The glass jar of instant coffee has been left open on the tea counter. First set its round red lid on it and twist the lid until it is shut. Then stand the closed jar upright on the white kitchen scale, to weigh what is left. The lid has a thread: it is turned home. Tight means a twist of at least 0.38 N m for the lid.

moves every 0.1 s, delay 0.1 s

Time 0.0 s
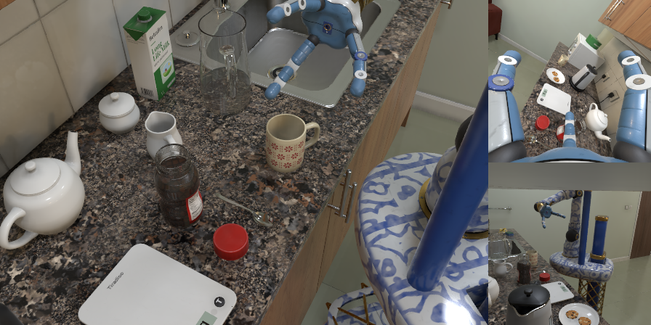C547 R518604392451512414413492549142t500418647i571541647m429541647e612568403

hold
R498504498505497501500t500506500i495497500m505497500
R495510495512493503500t500512500i490494500m510494500
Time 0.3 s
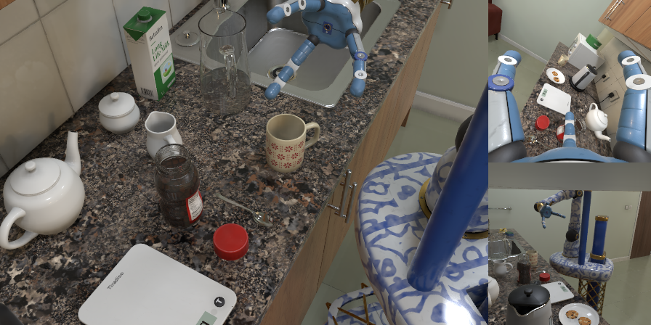C547 R518604392451512414413492548142t500418647i571541647m429541647e612568403

R492515494517489504500t500511500i490494500m510494500
R492518493520487504500t500509499i491495499m509495499
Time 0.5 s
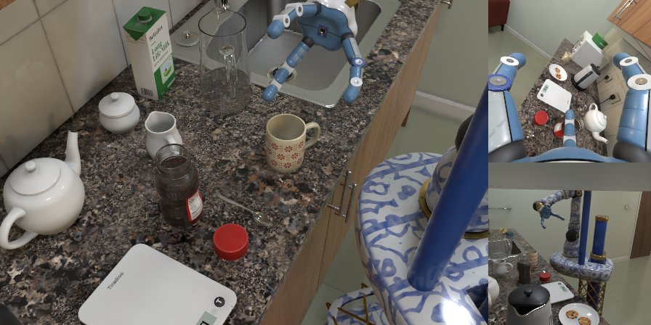C547 R517607391456520413410485541130t500427647i563536647m437536647e610568404

R491520492522486505500t500506500i491495500m509495500
R491520492522486505500t500505500i490495500m510495500
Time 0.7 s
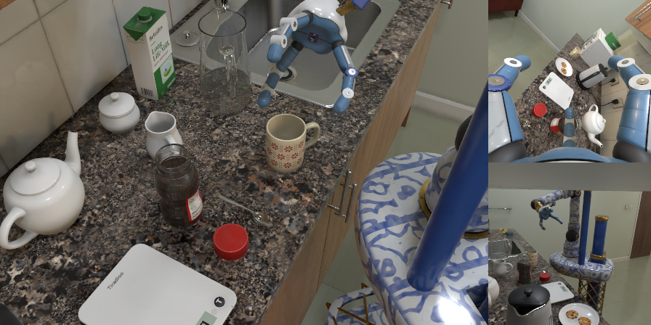C547 R515611389464533413407476529118t500432647i558533647m442533647e606567404

R491519493521485505500t500506500i496498500m504498500
R491519493521485505500t500507500i496498500m504498500
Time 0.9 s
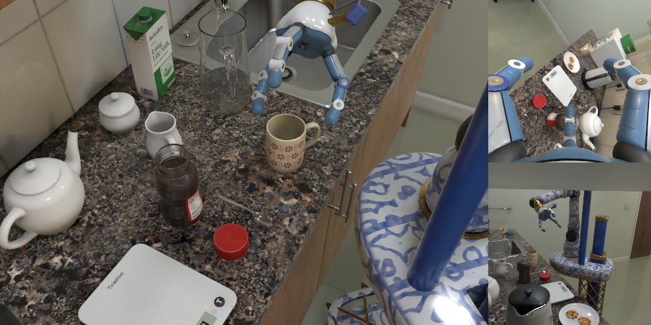C547 R513616387472545415406469514107t500435647i552530647m448530647e602567404

R491519493521484506500t500501500i499499500m501499500
R490518494521484506500t500505501i486492500m514492500
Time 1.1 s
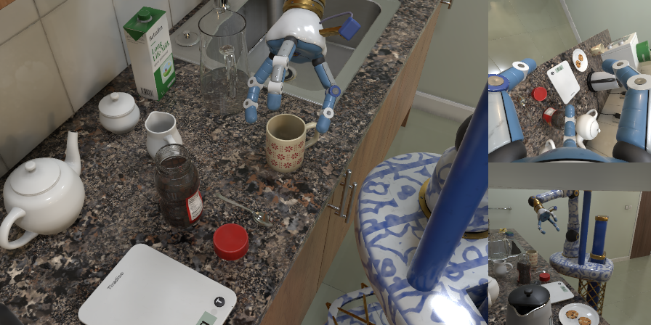C547 R512621386479557421407464498103t500440647i551530647m449530647e598567404

R490518494520484505500t500499500i499499500m501499500
R489518494520483506500t500502500i498498500m502498500
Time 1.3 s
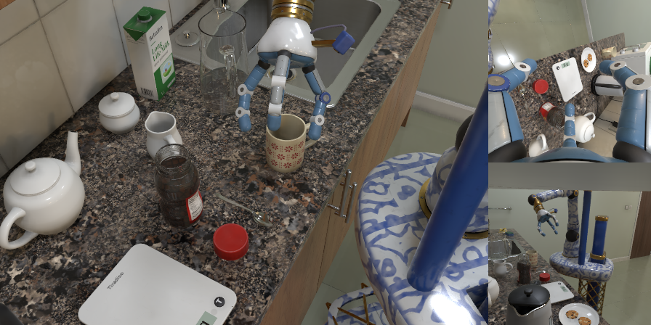C547 R510625385486568428410461481093t500441647i545526647m455526647e595568403

R490519494519482506500t500502499i505503499m495503499
R489520495518481505500
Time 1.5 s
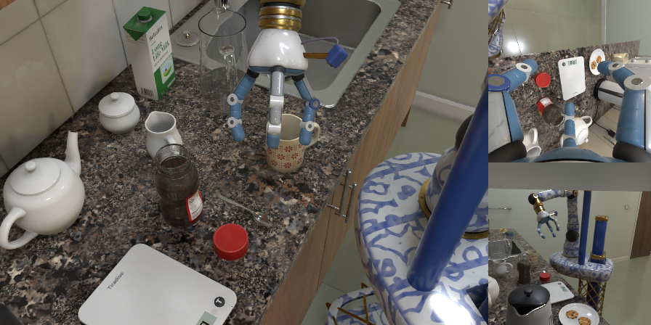C547 R507629384492577437415461463095t500441647i547527647m453527647e591568403

R489522495518481505500m498502500
R488524496517480505500i501501500
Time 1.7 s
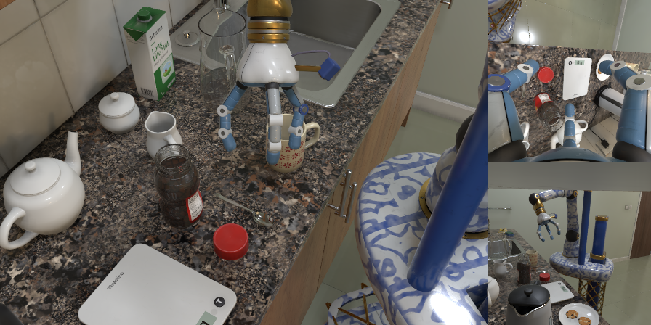C547 R505634383497585447423464447097t500443646i549528646m451528646e587568402

R488527496516480505500
R486531497516480505500
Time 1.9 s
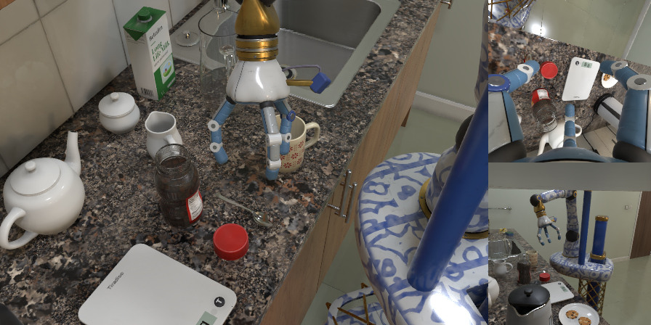C547 R503640383501590457434469432097t500443646i549529646m451529647e583569401

R484538497517479505500
R482544497517479505500
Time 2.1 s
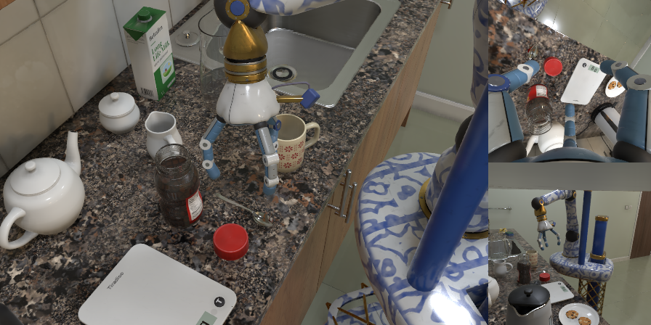C547 R500647382504595469447475419098t500443646i549529646m451529647e578570399

R483548497516481505500e476510485
R485550497515482505500e477510483
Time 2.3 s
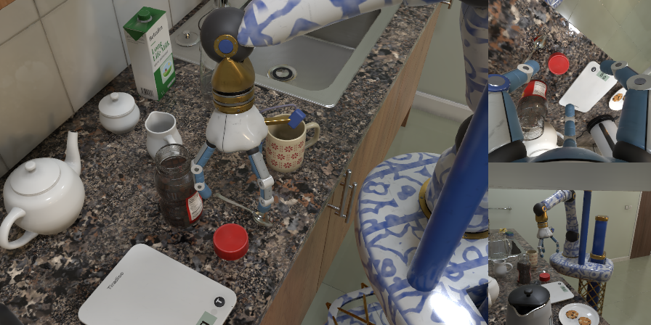C547 R496657382504598481461484409098t500443646i549529646m451529647e572572397

R488545497513484505500e480510485
R491537498510488504500
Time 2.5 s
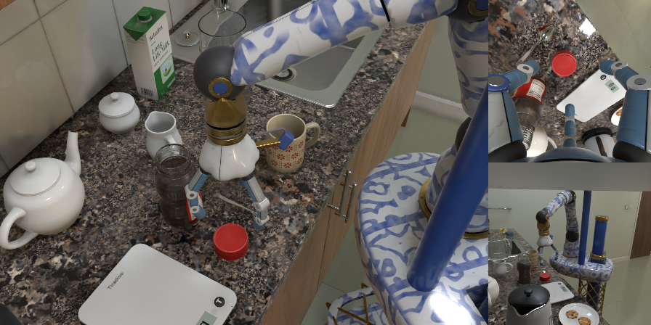C547 R492668381503600492474493404098t500443646i549529646m451529647e567575393

R496523499506493503500
R499508500
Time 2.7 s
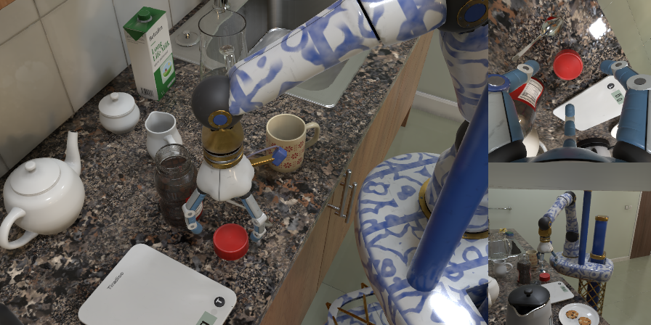C547 R491675381501600498482499402098t500443646i549529646m451529647e563577391

R501501500501500501500
hold
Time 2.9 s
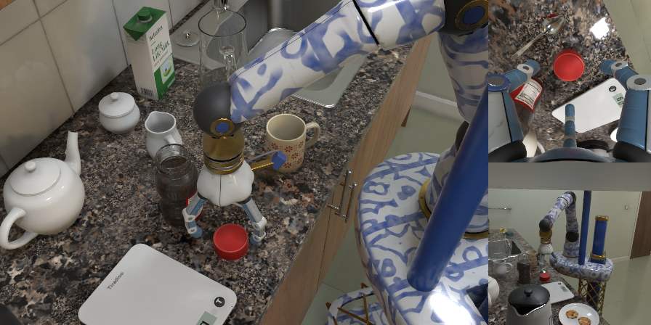C547 R490676381500600500483500402098t500443646i549529646m451529647e563577390

R500500500t500501500i499499500
R500507501t500505500i495497500m504497500
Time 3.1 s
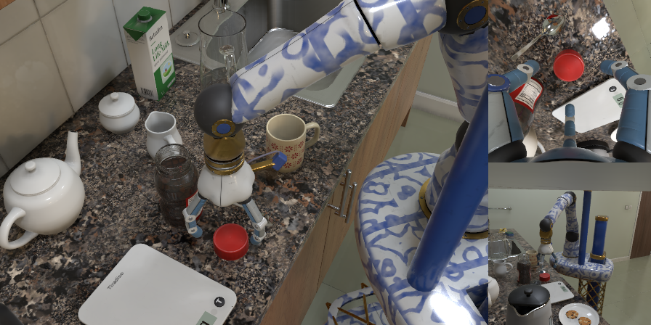C547 R491676381500600500482500402098t500443646i549529646m451529647e563577390

R500517502
R500525503i495497500
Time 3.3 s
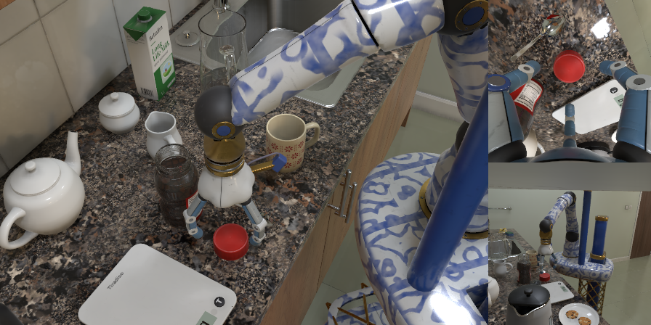C547 R491678381500600500482500402093t500446646i547527646m453528647e562577390

R501528503i495497500m504498500
R501525502t500502500m504498500
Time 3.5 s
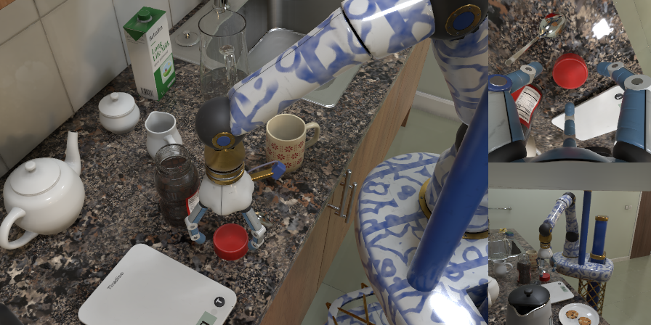C547 R490684382500600500482500402088t500448646i544526646m455526647e560579390

R501520501t500505500i496497500m504498500
R501513500i496497500m504497500
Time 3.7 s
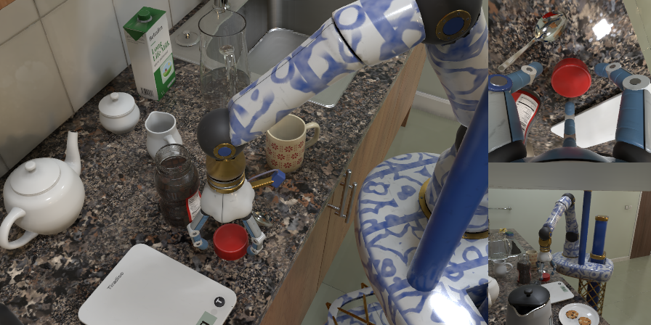C547 R491689382500600500482500402083t500449646i542524646m457525647e558580389

Rt500505500i496497500m504497500
R500501500t500505500i496498500m504497500
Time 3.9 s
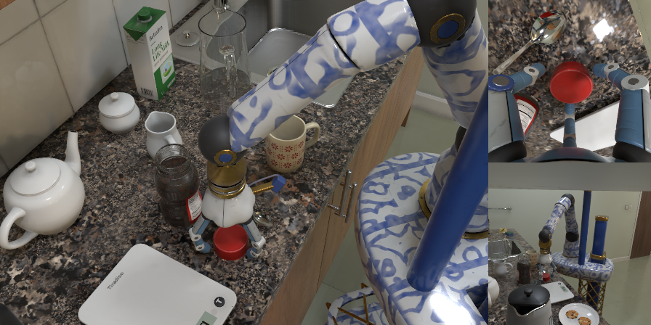C547 R491692382500600500482500402077t500452646i539522646m459524647e556581389

Rt500505500i496498500m504498500
Rt500505500i496498500m505498500
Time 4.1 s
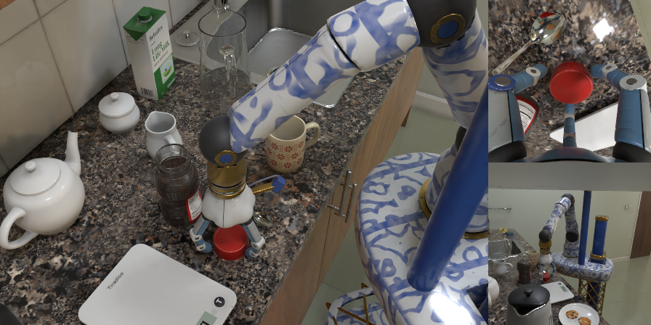C547 R491692382500600500482500402072t500455646i537521646m461522647e556581389

Rt500505500i496498500m505498500
Rt500505500i496498500m505497500
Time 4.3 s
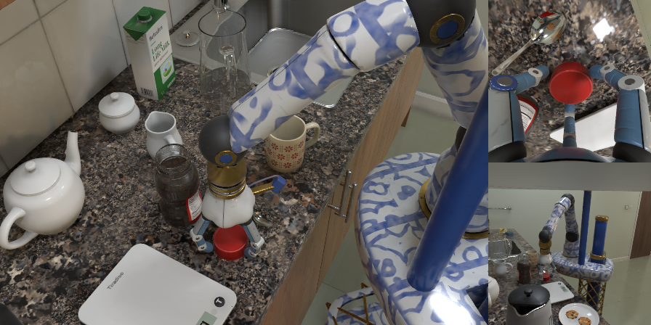C547 R491692382500600500482500402066t500458646i535520646m464521647e556581389

Rt500504500i496498500m501499500
Rt500504500i500501500
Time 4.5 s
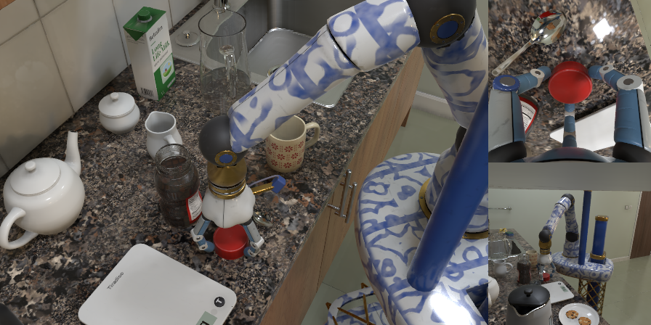C547 R491692382500600500482500402062t500461646i534519647m465520647e556581389

Rt500501500i498499500m503499499
Rt500513496i482490494m520489493
Rt500525491i467481485m534481484
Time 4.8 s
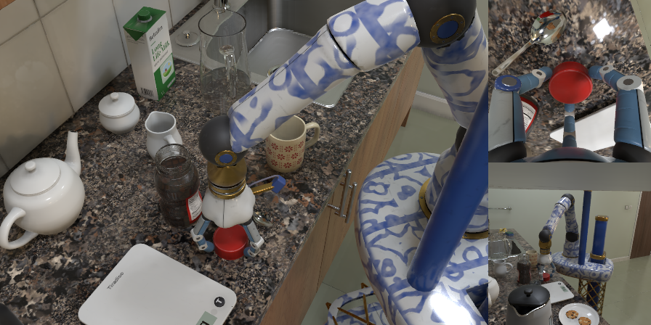C547 R491692382500600500482500402062t500463647i534520647m465520647e556581389

Rt500532486i460477476m540477477
Ri460478477m539478478
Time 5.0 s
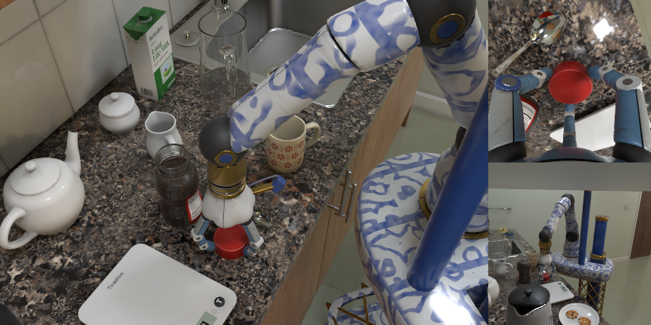C547 R491692382500600500482500402058t500464646i533519646m467519646e556581389

Rm539478479
Rt500530487
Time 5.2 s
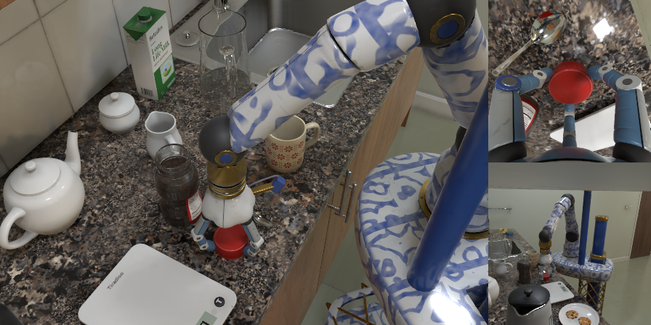C547 R491692382500600500482500402057t500465646i533518646m467518646e556581389

hold
hold
R500487501500495500500
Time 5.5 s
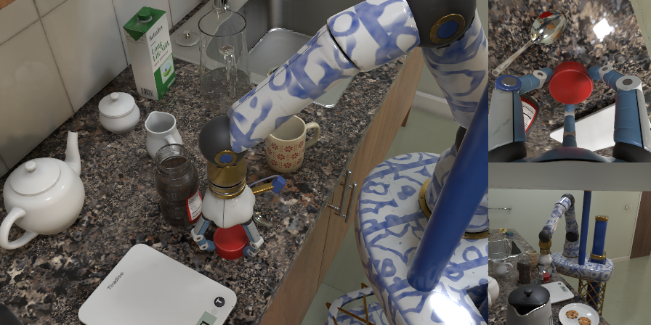C547 R491692382500600500482500402057t500465645i533519646m467518646e556581389

R499473501500489501500
R499459501500484502500
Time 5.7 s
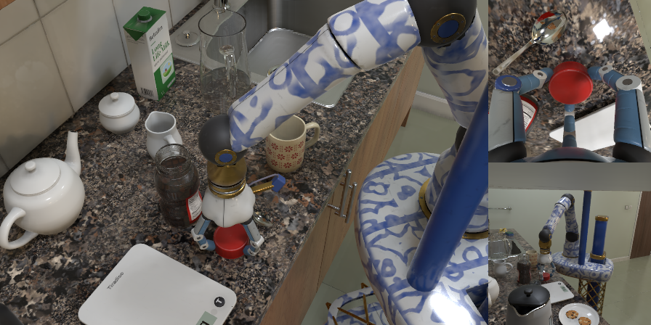C547 R491690382500600500485500401057t500465645i533519646m467518646e557581390

R498450502500480502500
R498444502501478502500e523488505
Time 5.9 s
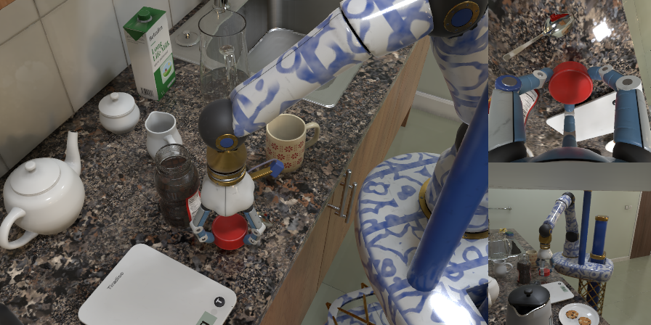C547 R490682383498600500496500400057t500465645i533519646m467518646e561578391

R497442502501477502500e521490503
R497442502501476502500
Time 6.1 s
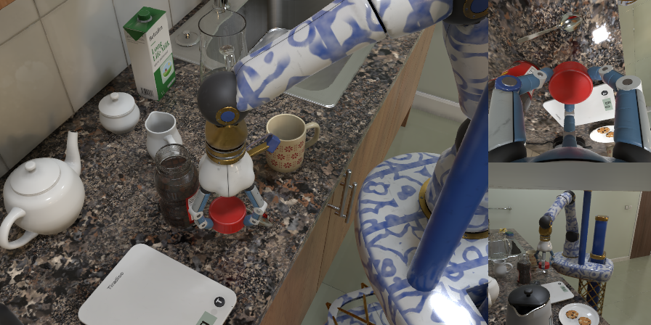C547 R490670383496600500513500401057t500465645i533519646m467518646e566575393

R495446505502475502500
R489457510502475502500m540479479
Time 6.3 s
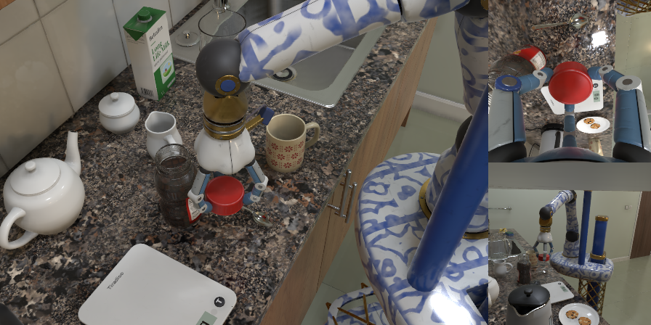C547 R489657383494600500530501405057t500465645i533519646m467518646e571573394

R481469516502474503500
R474485522502473504500
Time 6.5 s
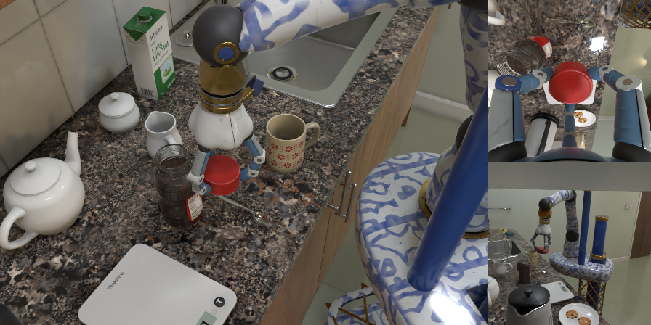C547 R487647385492600500548504412057t500465645i533519646m467519646e572573395

R470495526503473504500
R467501527504474505500
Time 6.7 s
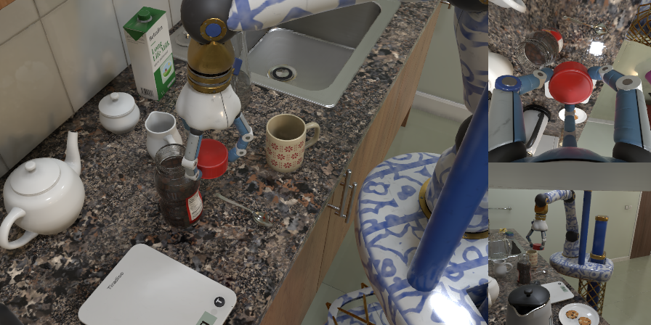C547 R482643390490599500564506424057t500465645i533519646m468519646e569574397

R469504526504476505500
R478510520503483504500
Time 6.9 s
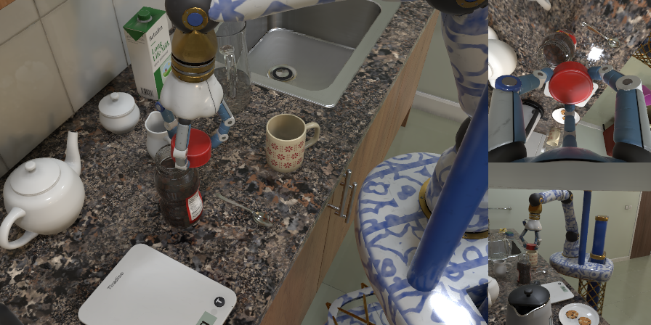C547 R474643396487599500578511438057t500465645i533519646m468519646e564576398

R488514511502490503500
R495510504
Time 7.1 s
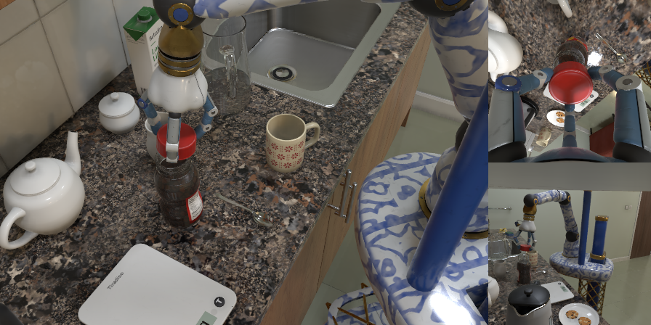C547 R469645400484599500585514450057t500465645i533519646m468519646e560578400

R499503501
hold
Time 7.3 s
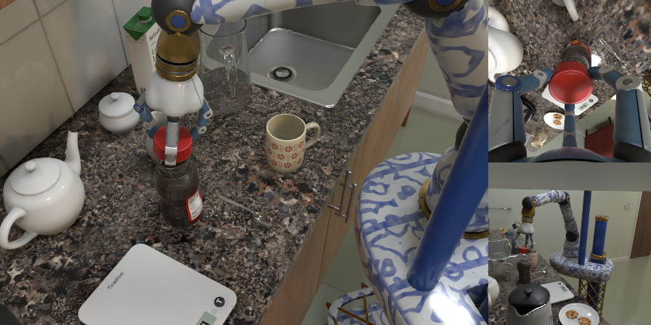C547 R468648401483599500587515453057t500465645i533519646m468519646e560578401

hold
R501505499500500501500
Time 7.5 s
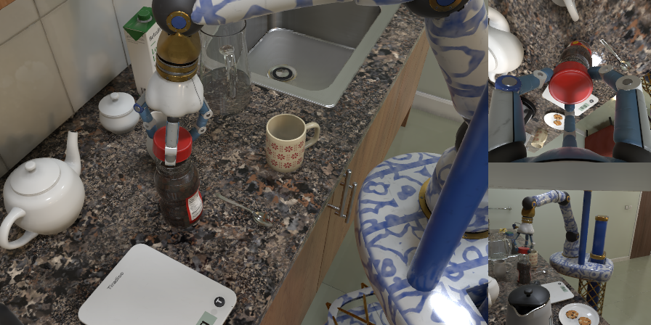C547 R468648401483598500587516453057t500465645i533519646m468519646e560578401

R502509499500500502500
R502509499500500502500
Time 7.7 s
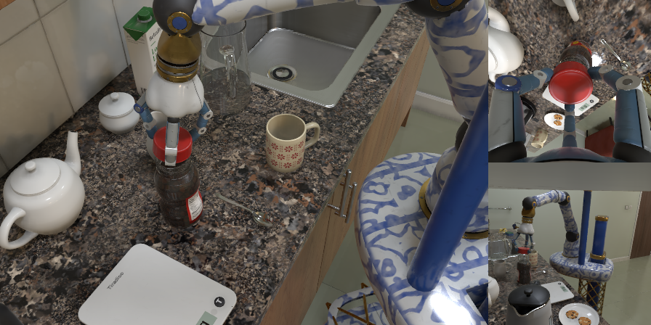C547 R468649401482598500587516453057t500465645i533519646m468519646e560578401

R501506500500500502500
R498503500
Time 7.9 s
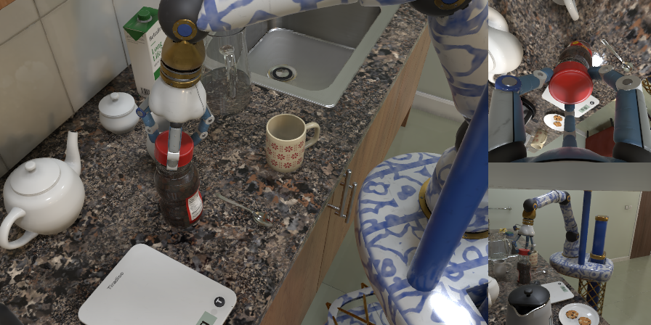C547 R468651401481598500586517453057t500465645i533519646m468519646e561577401

R496501500500500500500
R496501500500500495500
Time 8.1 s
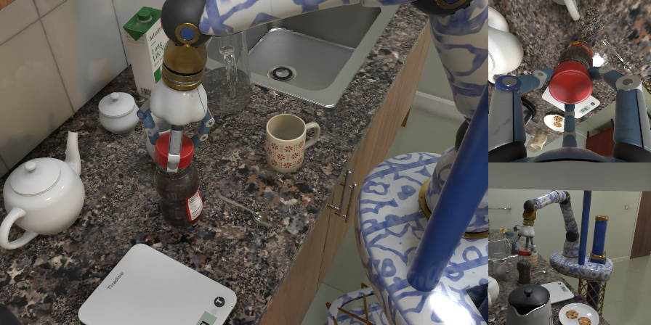C547 R468651401479598500586518453057t500465645i533519646m468519646e561577401

R496503500499500489500
R495504501499500486500e469521497
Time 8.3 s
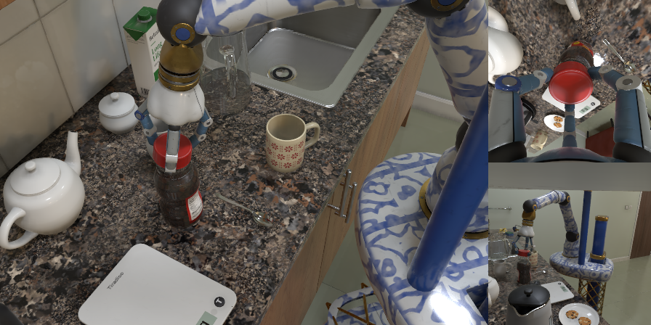C547 R467652401482598500587516453057t500465645i533519646m468519646e559579401

R496506501500500487500e470521497
R499508499500500492500
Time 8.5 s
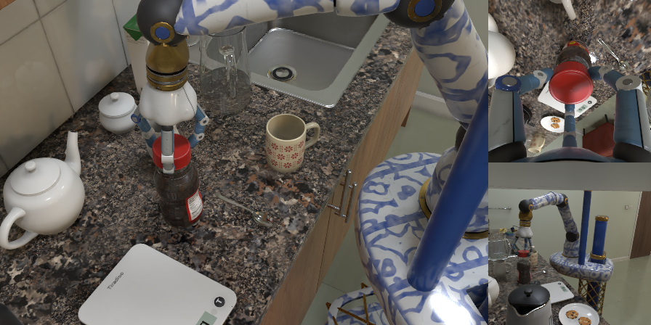C547 R467652401493600500588506453057t500465645i533519646m468519646e552583400

R501509500m539480480
R502508500
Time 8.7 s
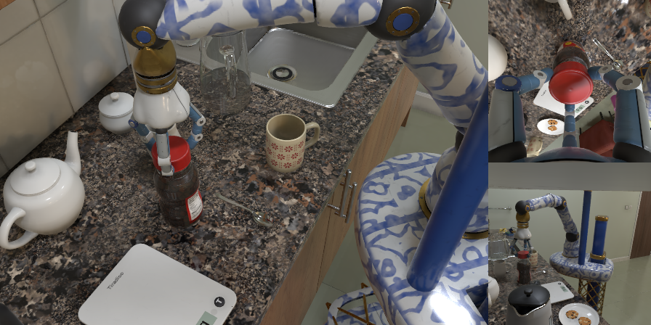C547 R466654401500600500588500453057t500465645i533519646m468519646e548586400

R501507500
R500505500
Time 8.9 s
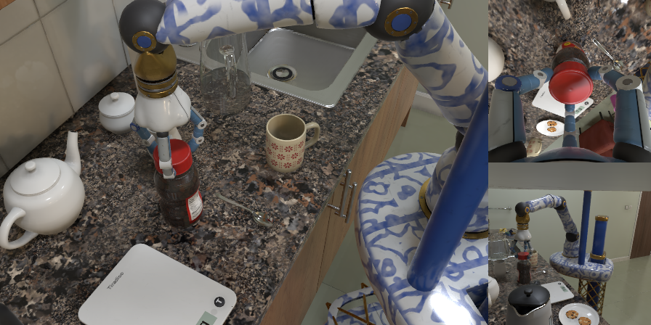C547 R467656401500600500588500453057t500465645i533519646m468519646e548586400

hold
hold
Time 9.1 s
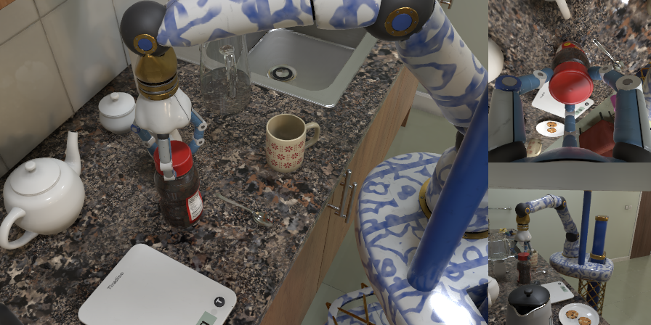C547 R467657401500600500588500453057t500465645i533519646m468519646e548586400

R500503500500513500500
R500504501500529500500
